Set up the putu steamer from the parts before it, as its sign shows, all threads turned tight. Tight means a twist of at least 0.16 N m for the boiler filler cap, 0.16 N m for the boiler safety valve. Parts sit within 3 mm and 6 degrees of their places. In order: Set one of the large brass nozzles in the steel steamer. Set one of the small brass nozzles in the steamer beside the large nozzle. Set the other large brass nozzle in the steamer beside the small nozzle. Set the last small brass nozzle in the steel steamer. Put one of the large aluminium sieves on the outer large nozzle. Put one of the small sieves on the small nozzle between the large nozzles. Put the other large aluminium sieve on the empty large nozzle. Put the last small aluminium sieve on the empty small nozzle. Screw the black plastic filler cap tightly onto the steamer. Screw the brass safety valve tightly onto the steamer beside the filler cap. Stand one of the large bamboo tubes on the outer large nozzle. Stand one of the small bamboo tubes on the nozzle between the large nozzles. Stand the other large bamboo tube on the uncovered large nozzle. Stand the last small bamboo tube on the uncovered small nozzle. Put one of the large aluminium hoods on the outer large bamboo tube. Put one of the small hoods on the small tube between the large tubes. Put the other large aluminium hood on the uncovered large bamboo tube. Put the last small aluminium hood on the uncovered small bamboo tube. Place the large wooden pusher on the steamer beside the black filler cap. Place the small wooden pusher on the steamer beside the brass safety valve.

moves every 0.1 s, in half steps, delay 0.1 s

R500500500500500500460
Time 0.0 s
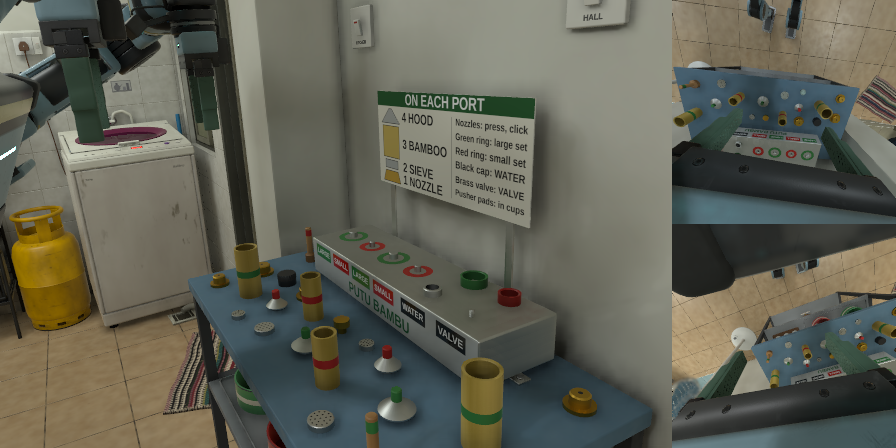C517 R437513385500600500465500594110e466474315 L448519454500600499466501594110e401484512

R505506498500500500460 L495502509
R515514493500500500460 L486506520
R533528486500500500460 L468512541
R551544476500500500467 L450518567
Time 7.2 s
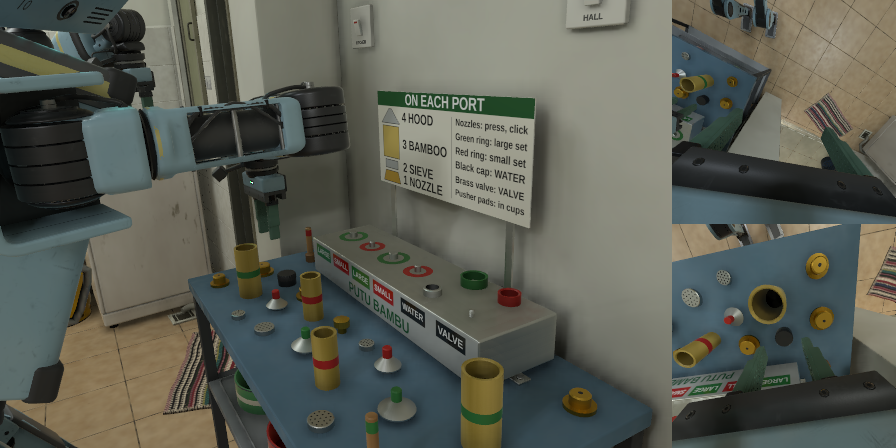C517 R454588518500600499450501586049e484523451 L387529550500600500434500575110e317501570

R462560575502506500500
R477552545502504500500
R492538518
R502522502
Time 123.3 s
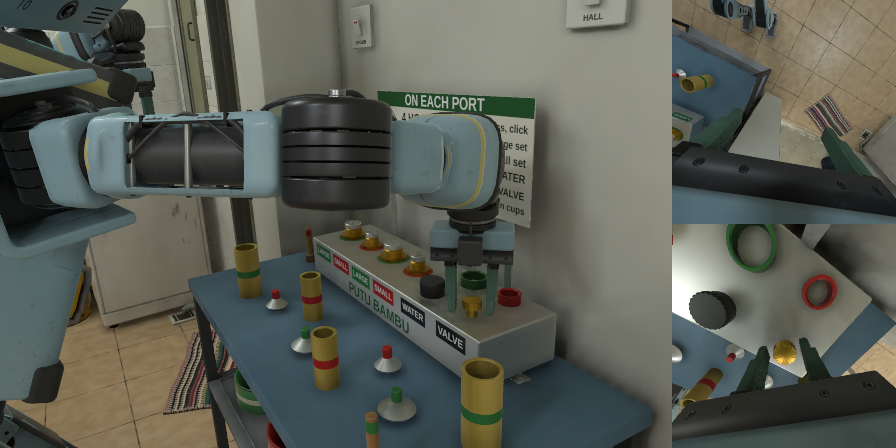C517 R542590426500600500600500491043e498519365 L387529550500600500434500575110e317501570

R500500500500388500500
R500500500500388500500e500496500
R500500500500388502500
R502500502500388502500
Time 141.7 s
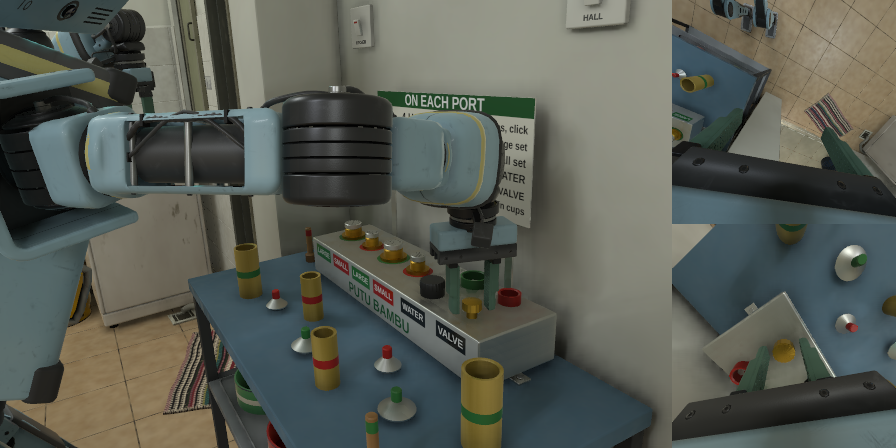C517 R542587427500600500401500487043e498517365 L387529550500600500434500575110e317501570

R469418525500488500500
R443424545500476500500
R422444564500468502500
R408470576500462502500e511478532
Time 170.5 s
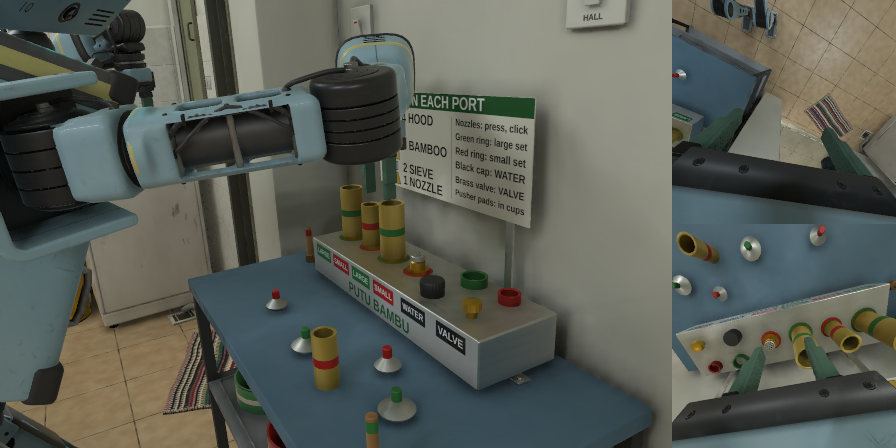C517 R512559473501600500454500589054e504514397 L387530550500600500434500575110e317501570

R443548383
R443550383
R445546385
R445546385
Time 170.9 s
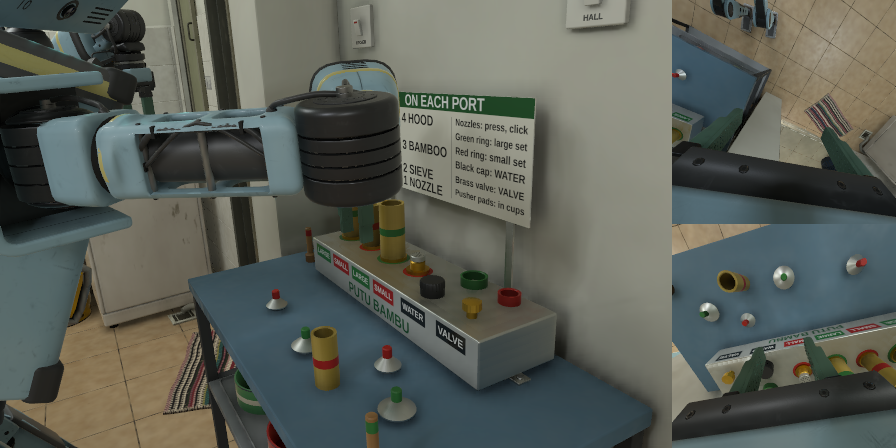C517 R499570445500600501454500589054e498520365 L387530550500600500434500575110e317501570

R447550389
R451552401
R466550429
R483546464
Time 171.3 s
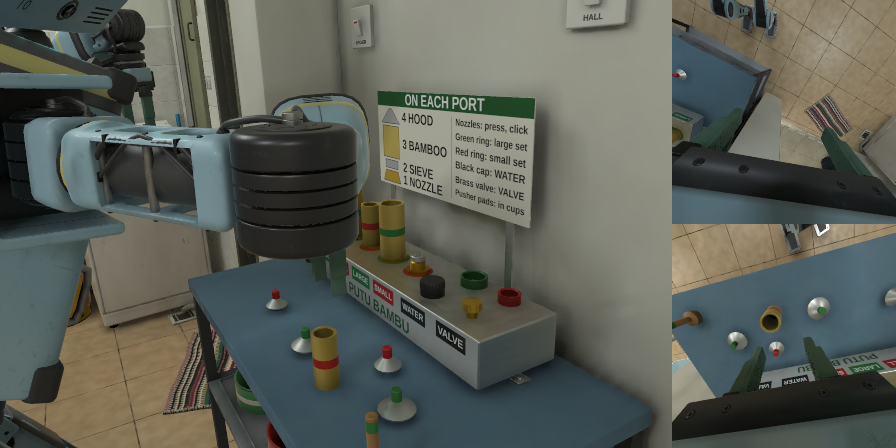C517 R489579425500600501454500589054e488521348 L387529550500600500434500575110e317501570

R496534490
hold
hold
hold
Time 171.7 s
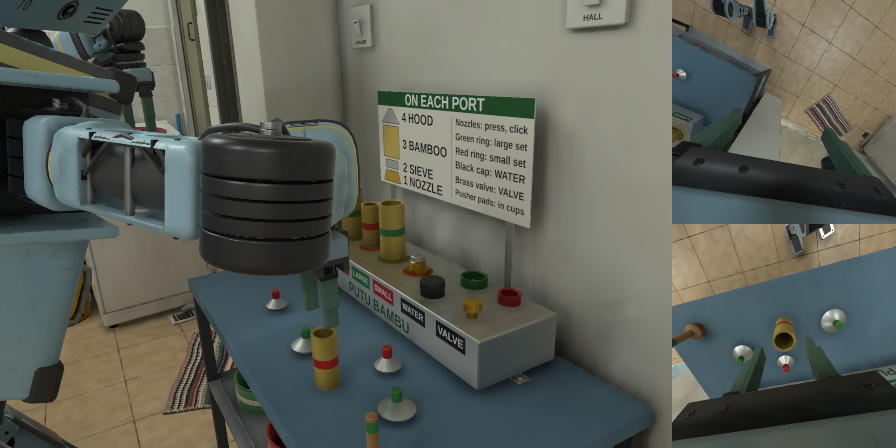C517 R487586421500600500454500589054e485522344 L387529550500600500434500575110e317501570

R500500500
hold
hold
R500518500
R502538500498498500500
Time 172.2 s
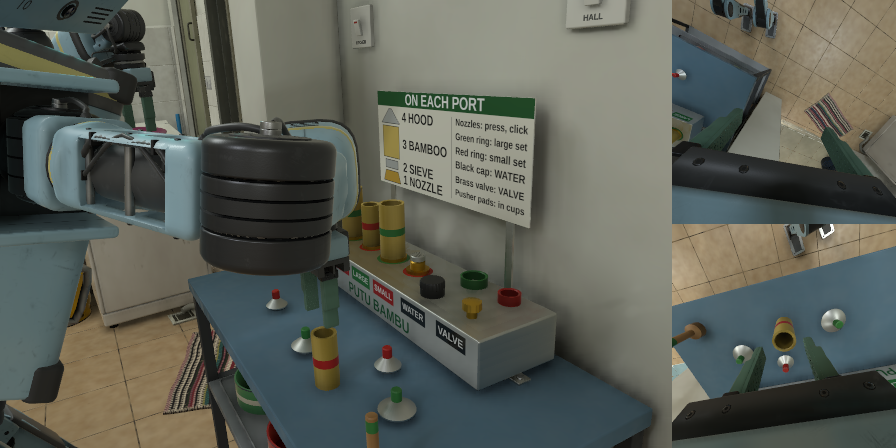C517 R487586421500600500454500589054e485522344 L387529550500600500434500575110e317501570

R502548500
R500548500
R500542500
R500534500
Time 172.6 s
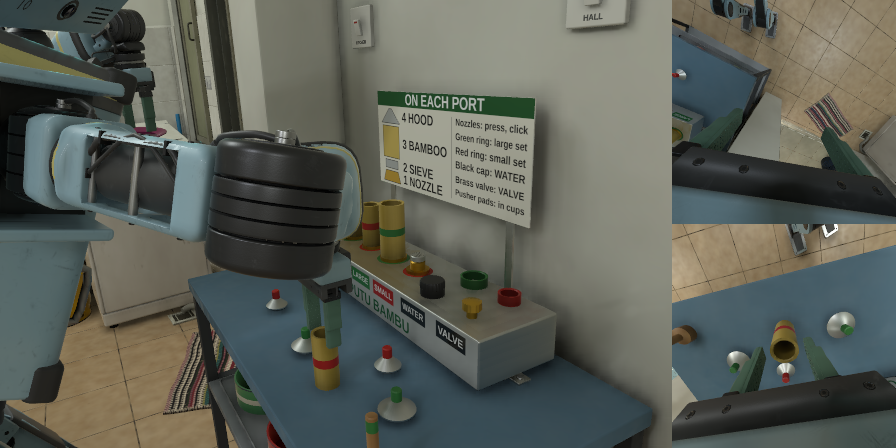C517 R487596421500600499453500588054e487524346 L387529550500600500434500575110e317501570

R500524500
R500516500
hold
hold
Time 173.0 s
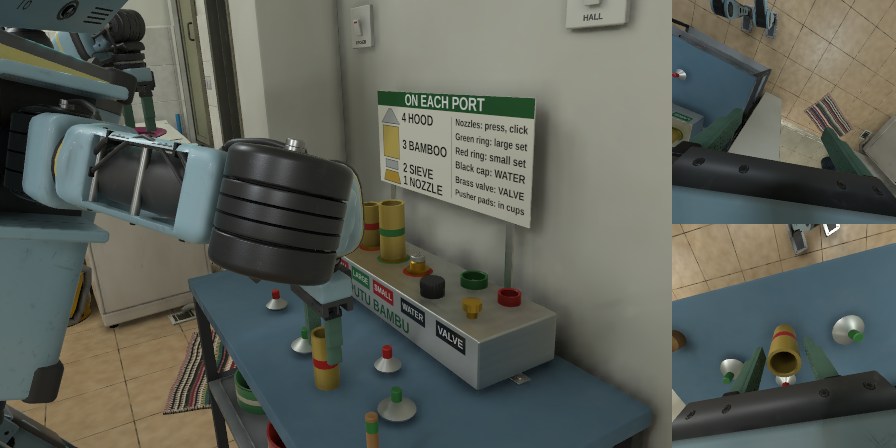C517 R487601421500600499453500588054e487525346 L387529550500600500434500575110e317501570

R500500502500500498460
R500500502500500498460
R500500500500500500460
hold
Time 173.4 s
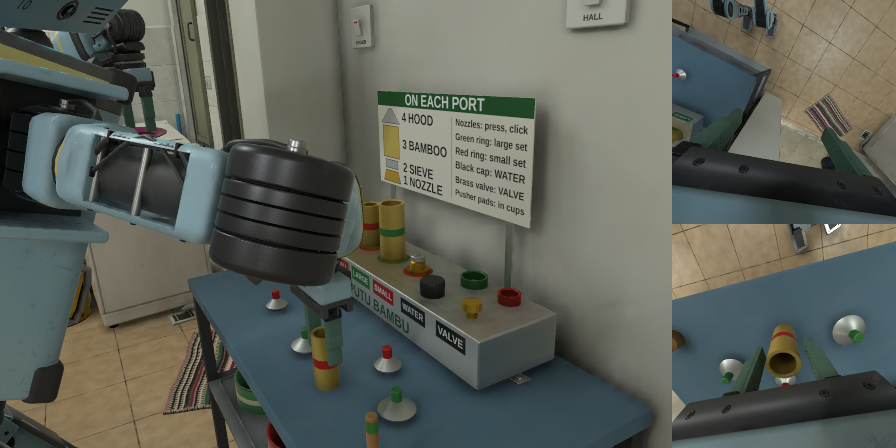C517 R487601421500600500453501588054e487526346 L387529550500600500434500575110e317501570

hold
hold
R500500500500500500460
R500500500500500500490
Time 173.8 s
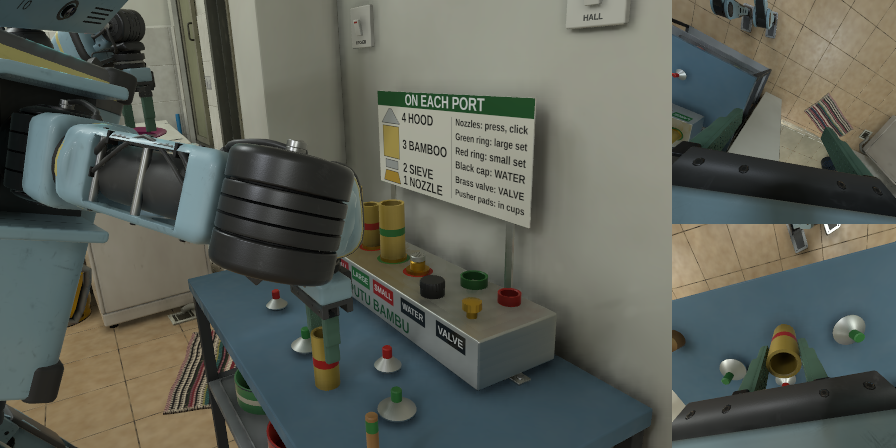C517 R488601421500600500453500588037e487526346 L387529550500600500434500575110e317501570

R500500500500500500490
R500500500500500500490
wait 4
R502486502
R506468510
R525452531
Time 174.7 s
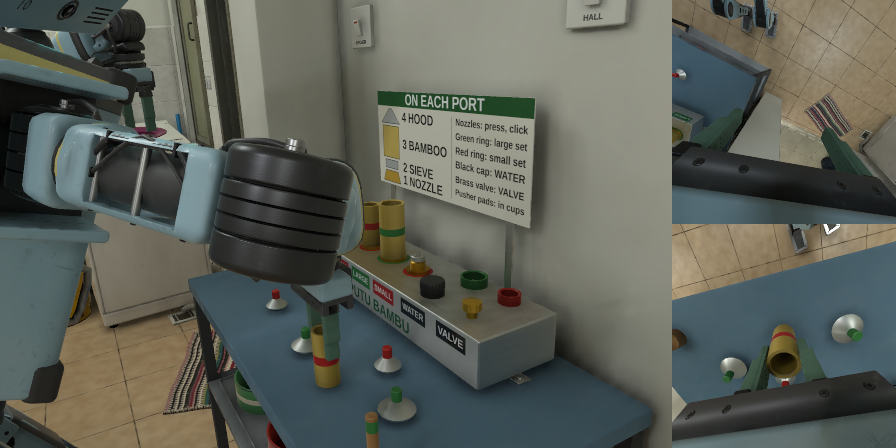C517 R488598422500600500453500588036e487525346 L387529550500600500434500575110e317501570

R543442555e533490545
R560438572
R568438582
R568440586
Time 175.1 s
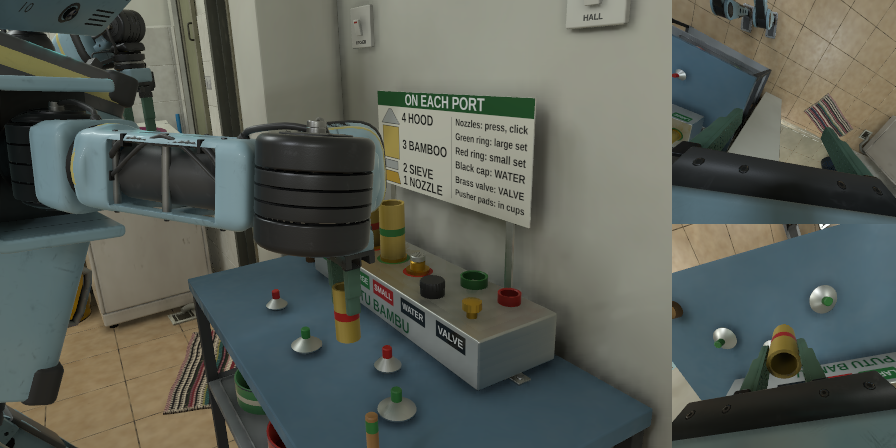C517 R500585436500600499453501588036e495523359 L387529550500600500434500575110e317501570

R570442586
R570444586502500500500
R570444586e526478593
R570446586e520474596
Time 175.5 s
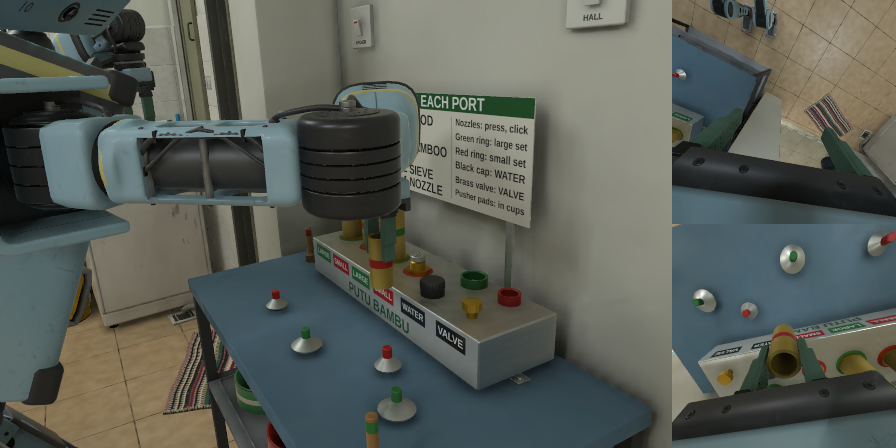C517 R515573454499600500453500588036e502520378 L387529550500600500434500575110e317501570

R568450584e515476600
R560466570
R545484553
R527506529
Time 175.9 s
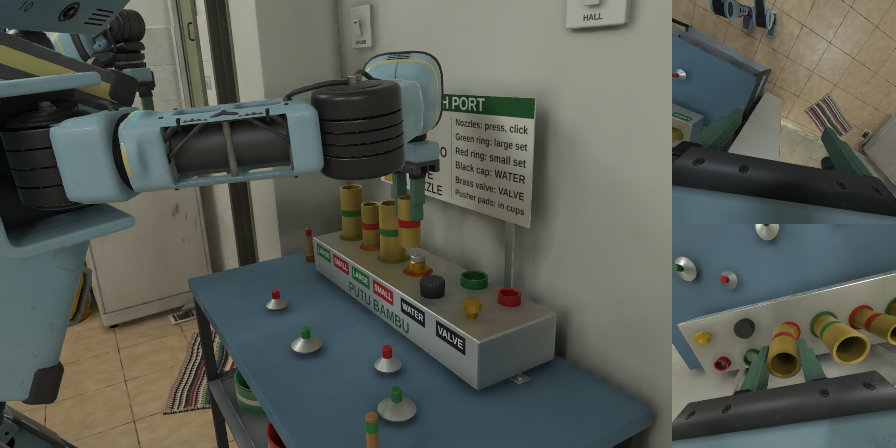C517 R527565470500600500453500588036e504516396 L387530550500600500434500575110e317501570

R512520512
R504518502
R500508500
hold
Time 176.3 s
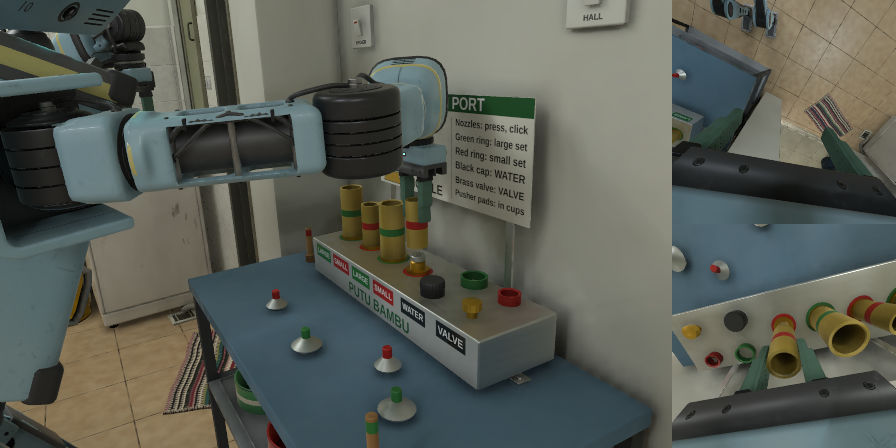C517 R529568472500600500453500588036e504518398 L387529550500600500434500575110e317501570

hold
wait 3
R500508500
R500516500
R500518498
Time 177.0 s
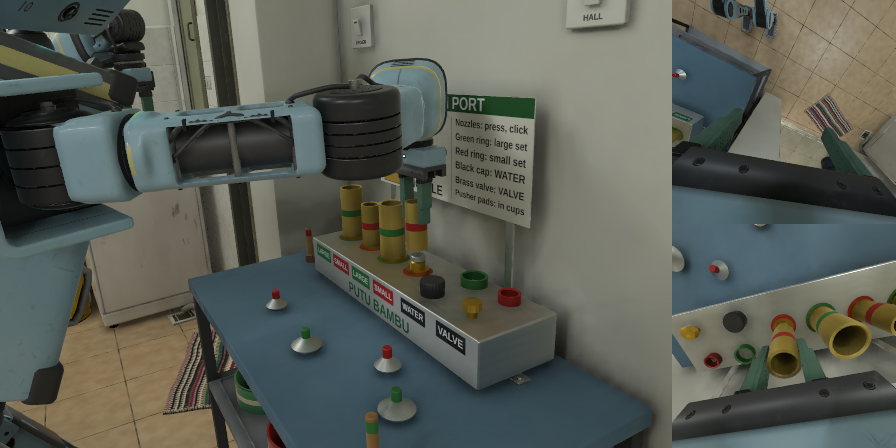C517 R529570472500600500453500588036e504519398 L387529550500600500434500575110e317501570

R500514500
R500514500
R500514500
R500518500
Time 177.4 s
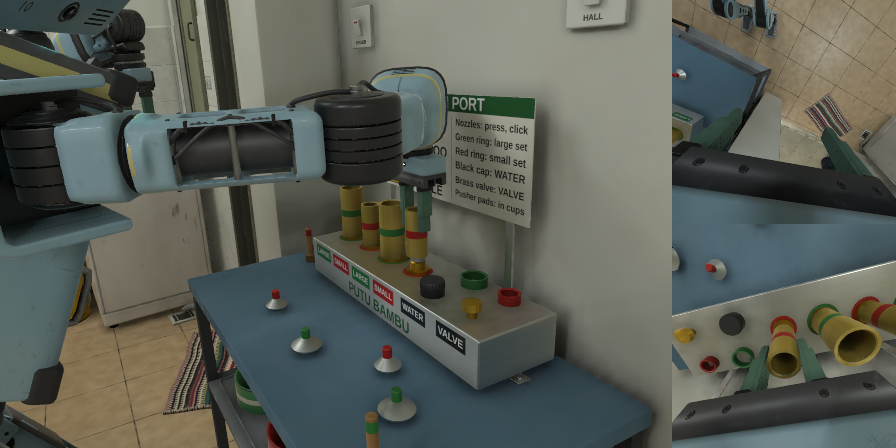C517 R529573471500600500453500588036e504520398 L387529550500600500434500575110e317501570

R500522500
R500522500
R500520500
R500516500
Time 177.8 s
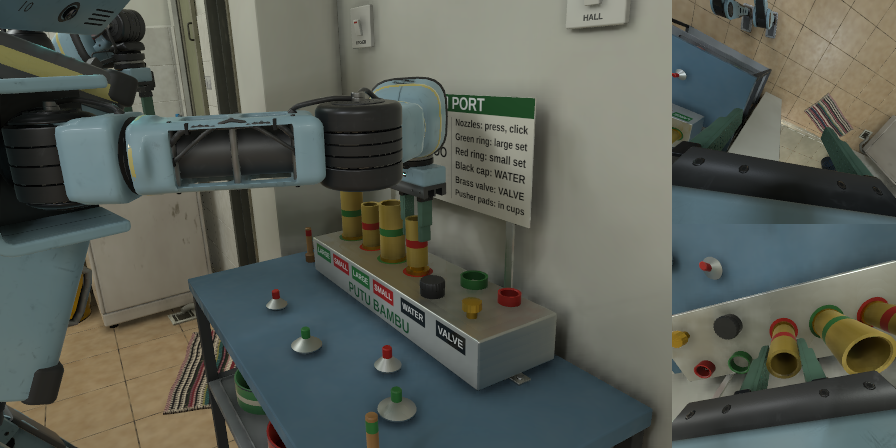C517 R529577471500600500453500588036e504521398 L387529550500600500434500575110e317501570

R500510500
hold
hold
R500502500498502500516
hold
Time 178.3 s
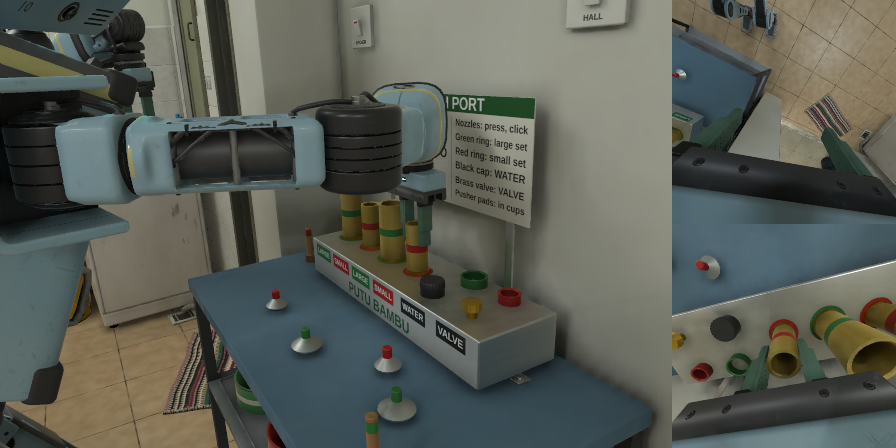C517 R529579471500600500453500589036e504522398 L387529550500600500434500575110e317501570

R500502500500500500500
hold
R500490500
R500476500
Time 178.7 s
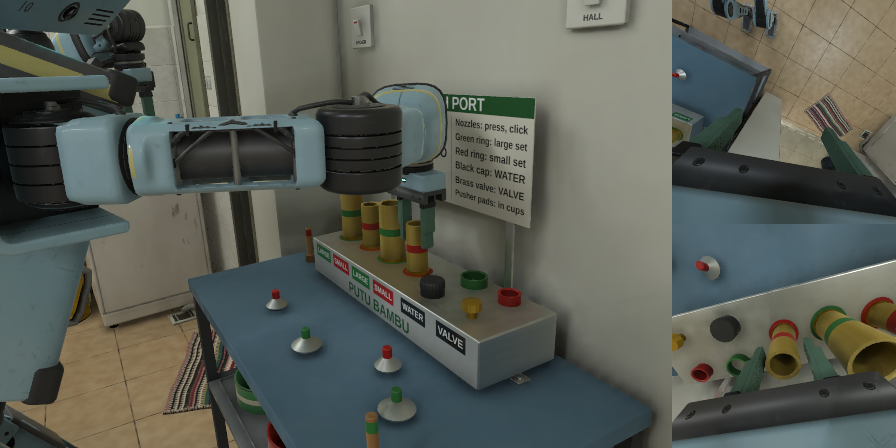C517 R529579471500600500454500589052e504522398 L387529550500600500434500575110e317501570

R494458496
R482438490
R459442479
R435470468
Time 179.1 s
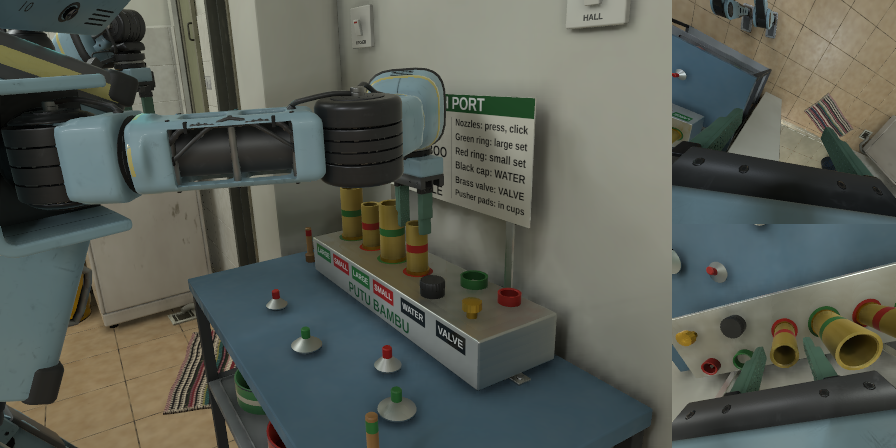C517 R527571471500600500454500589052e504519397 L387529550500600500434500575110e317501570

R415508458500500502478e497500444
R407538452e494510438
R405556450e493518442
R405564450
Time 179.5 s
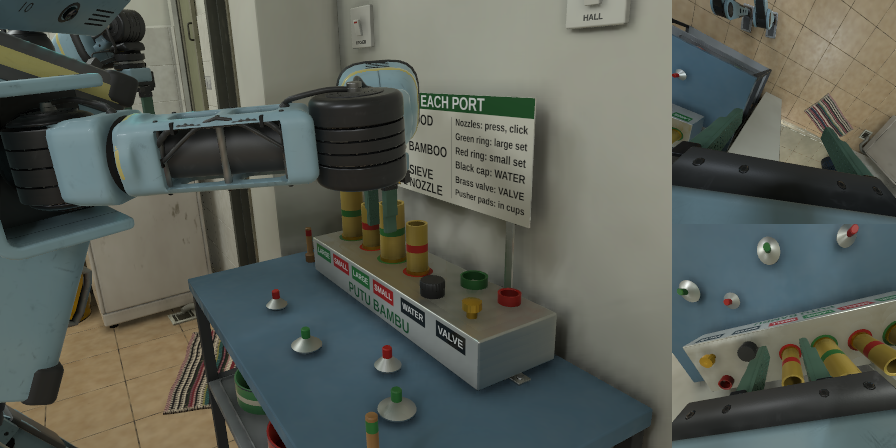C517 R508572461500600500454500589030e503520382 L387530550500600500434500575110e317502570

R405564452500500500500
R403564452
R411566456
R425566462
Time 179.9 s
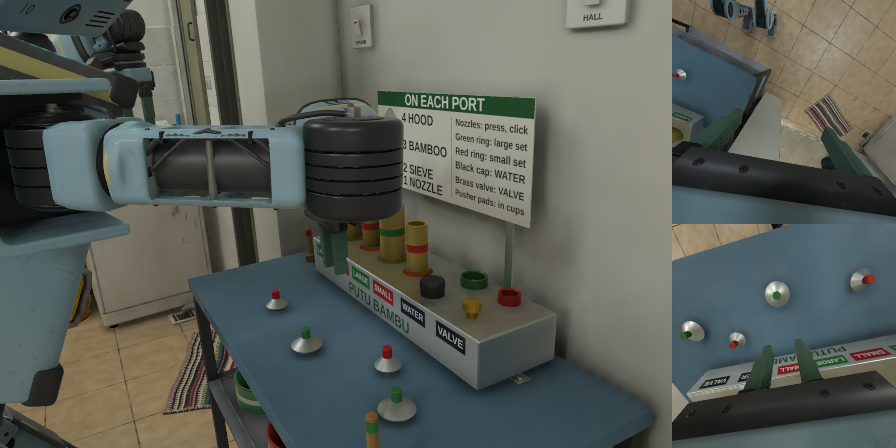C517 R487585450500600500454500589030e501526374 L387529550500600500434500575110e317502570

R447560473
R474548487
R494530496
hold
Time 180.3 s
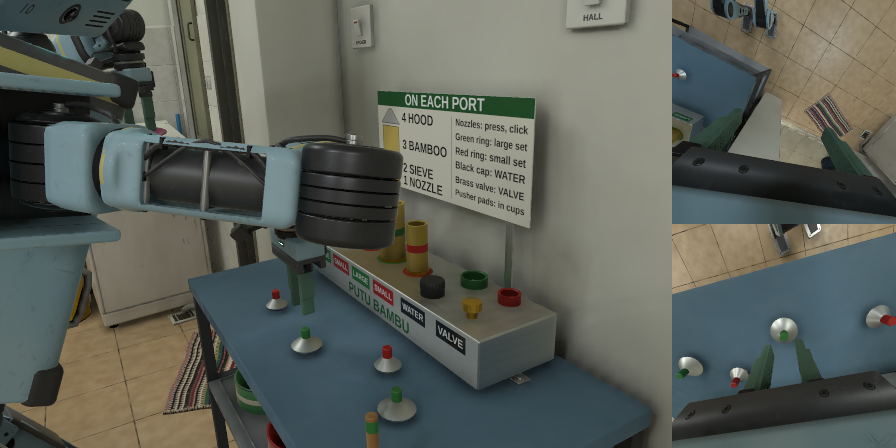C517 R478597445500600500454500589030e500530372 L387529550500600500434500575110e317502570

R500502502
hold
R500500500
hold
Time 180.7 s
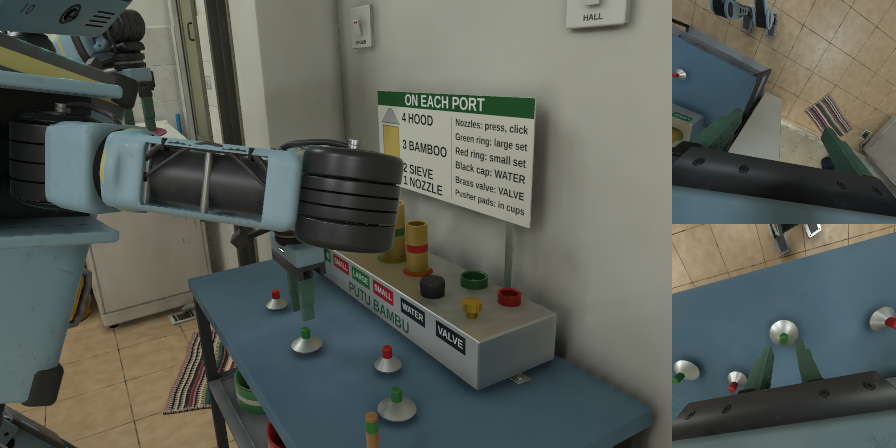C517 R478598446500600500454500589030e500530372 L387529550500600500434500575110e317502570

hold
R500518500e500498504
R502538500
R502542500
R500536498
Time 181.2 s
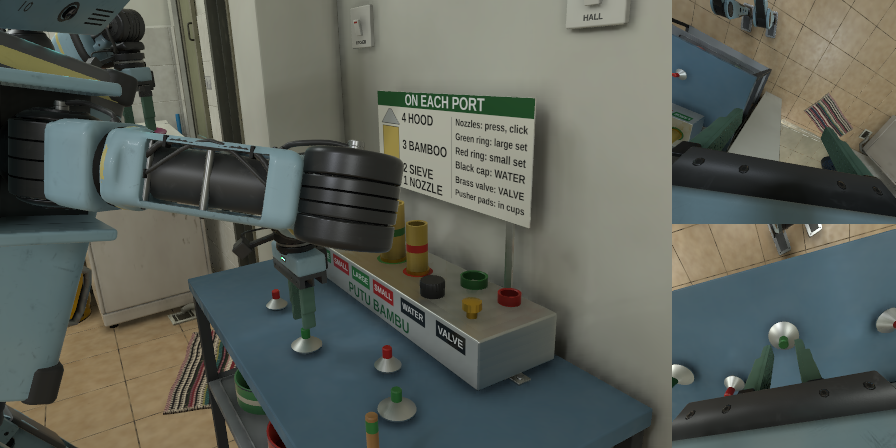C517 R478604445500600500454500589030e500532373 L387529550500600500434500575110e317501570

R500524500
R500516500
hold
hold
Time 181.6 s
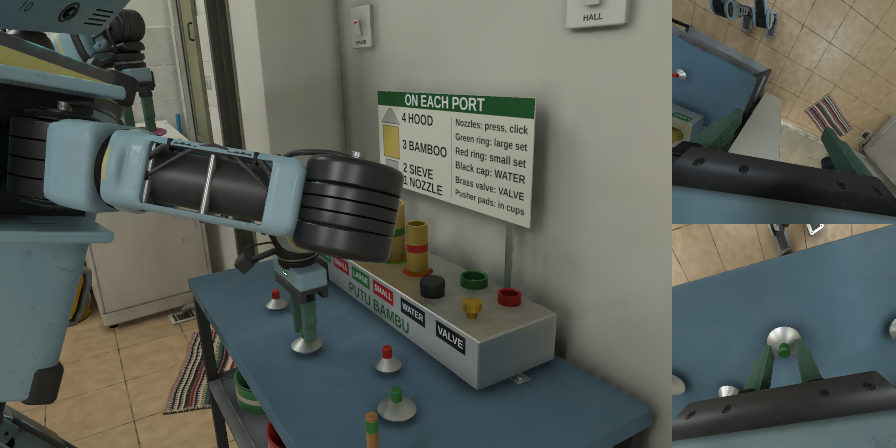C517 R478607445500600500454500589030e500533374 L387529550500600500434500575110e317501570

R500500500500500500470
hold
hold
hold
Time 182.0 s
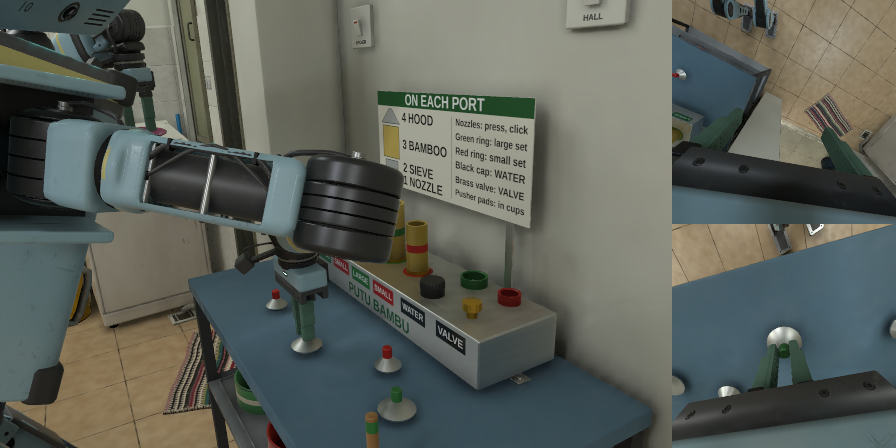C517 R478607445500600500454500589014e500533374 L387529550500600500434500575110e317501570

hold
hold
R500484504
R502468512
R511446536
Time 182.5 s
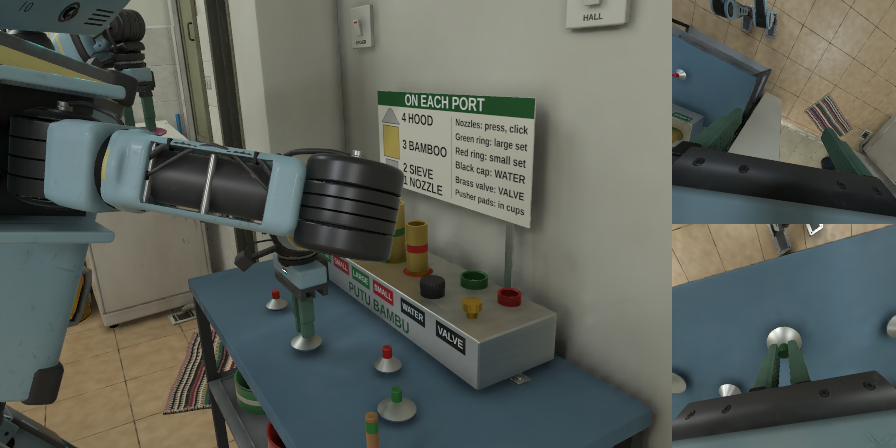C517 R478604447500600500454500589014e500532374 L387529550500600500434500575110e317501570

R520432562
R524424583
R526424593
R529426597e510466590
